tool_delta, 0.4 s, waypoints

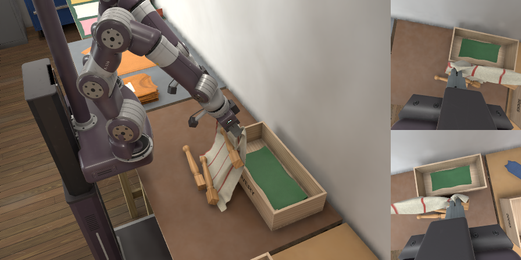R 82 778 863, 43 89 17, 38 -1 -93, 2. L -2 781 1062, 42 89 17, 37 0 -93, 2. Base. Camera 1923, -4 66 75, 100 6 0

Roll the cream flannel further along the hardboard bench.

R523500456500509500498 L522500455500509500498 B500500500
